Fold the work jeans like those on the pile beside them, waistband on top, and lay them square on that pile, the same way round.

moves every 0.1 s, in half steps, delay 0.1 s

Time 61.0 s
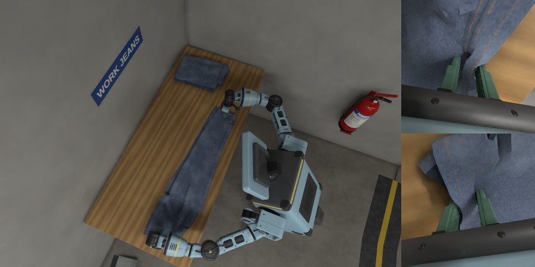C565 R546940494493599485462484409025e626889491 L438937283502598519462518409022e512891260

R494506491490498503490 L501508506504500498490
R497506490 L503508507501500498490
R497508490498500499492 L503510507498500499492
R496506492 L503508507
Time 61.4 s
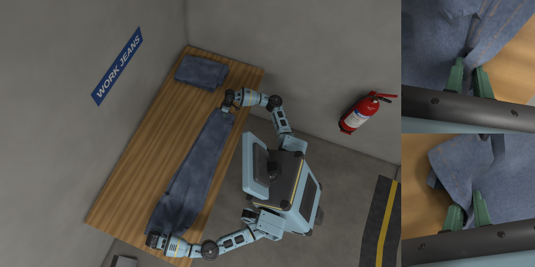C565 R545940492491598480463478410012e626890491 L438937284503598522462521410015e512892260

R496506495500500500494 L501510506498500499493
R498506496500500500494 L502510504498500499493
R500508497500500500495 L500510503500500500493
R500508497500498500495
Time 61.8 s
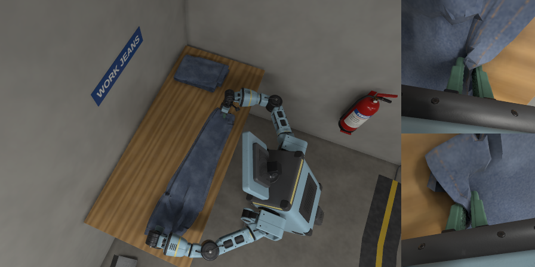C565 R545940492491598480462479410010e626890491 L439937285502598521462520410014e512892260

R500508497501498498495 L502508501
hold
R500508497498500499500 L500510503
hold
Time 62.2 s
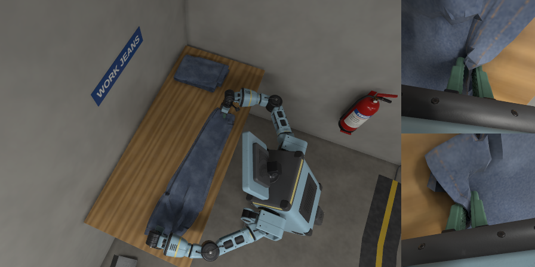C565 R545940492491598481462479410009e626890491 L439937285502598521462521410014e513892259

hold
hold
R500500497502498497500 L502502501496502499500
R501494496505498496500 L504496501494502501500
R504488495505500496500 L506490499493500503500
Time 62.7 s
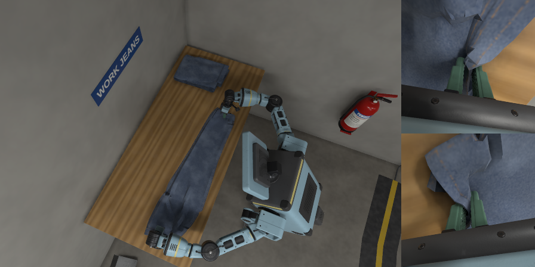C565 R545939492492598481462479410009e626890491 L439937285502598520462520410014e513892260

R505482496507500497500 L508486496493500503494
R508480496508500496500 L509482494492500504494
R509482494508500496500 L511482495492500504495
R511486495508500496500 L512486494492500504500
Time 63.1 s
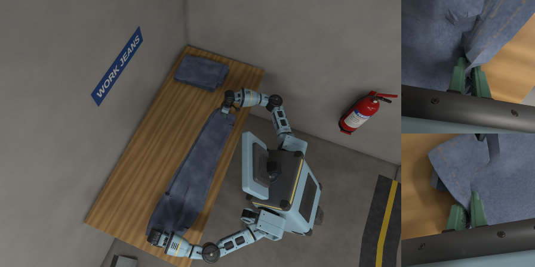C565 R546936491494599486462485409009e626889491 L440934285500599515461514409010e514891256

R514490495508498496500 L516490492492500501500
R519492491508498496500 L520492490493500503500
R523492489506500495500 L523492489493500503500
R529492487505500496500 L529494487493500503500
